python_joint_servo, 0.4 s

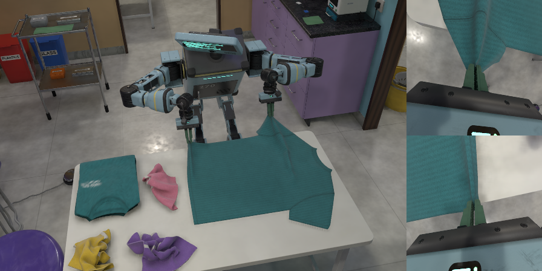R joints 132 49 -87 114 79 -88 65, 553 -221 853, 33 -1 -94, -2 -100 0, 5. L joints 132 58 -81 132 84 -94 73, 461 233 874, 33 0 -95, -1 -100 -1, 4. Torso joints 257. Base. Camera 2050 -341 2172, -75 10 -65, 17 98 -5
right.servo_j([2.296, 0.856, -1.511, 1.983, 1.377, -1.528, 1.143])
right.gripper.move(0.005)
left.servo_j([2.306, 1.010, -1.406, 2.311, 1.461, -1.634, 1.277])
left.gripper.move(0.004)
torso.move(0.257)
base.move(0.000, 0.000, 0.000)

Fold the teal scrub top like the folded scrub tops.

right.servo_j([2.300, 0.894, -1.483, 2.082, 1.447, -1.582, 1.200])
right.gripper.move(0.007)
left.servo_j([2.322, 1.039, -1.369, 2.382, 1.565, -1.673, 1.325])
left.gripper.move(0.000)
